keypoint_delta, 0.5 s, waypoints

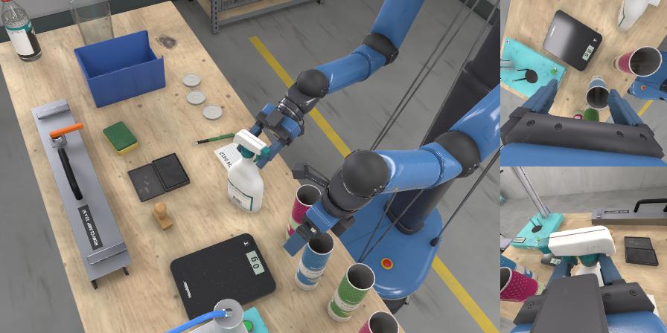R 50 849 658, -63 44 -64, -72 -1 70, 53. L 159 802 428, -26 96 1, 70 18 69, 94. Camera 1955, 4 80 59, 100 -5 0

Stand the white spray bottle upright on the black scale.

R500500501528500472474501525 L500500500
